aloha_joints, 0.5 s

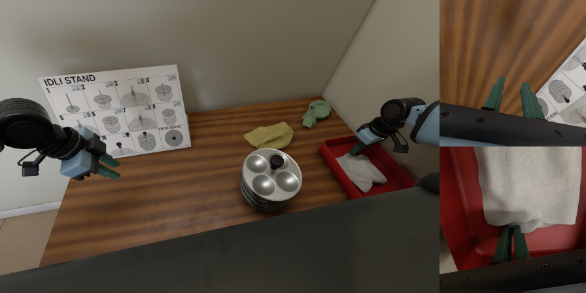R joints 82 76 -83 75 91 -67 -13, 427 -597 17, 1 3 -100, -18 98 3, 6. L joints 107 59 -94 117 91 -70 -24, 441 226 143, 5 -26 -97, 99 16 1, 29. Torso joints 455. Base. Camera 156 -14 561, 58 -12 -80, -20 -98 0
[1.869, 1.031, -1.647, 2.037, 1.585, -1.225, -0.422, 0.26, 1.425, 1.332, -1.453, 1.313, 1.589, -1.173, -0.219, 0.06, 0.455, 0.000, 0.000, 0.000]

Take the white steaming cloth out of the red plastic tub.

[1.870, 1.032, -1.647, 2.038, 1.585, -1.225, -0.422, 0.26, 1.432, 1.344, -1.449, 1.337, 1.574, -1.184, -0.190, 0.05, 0.455, 0.000, 0.000, 0.000]
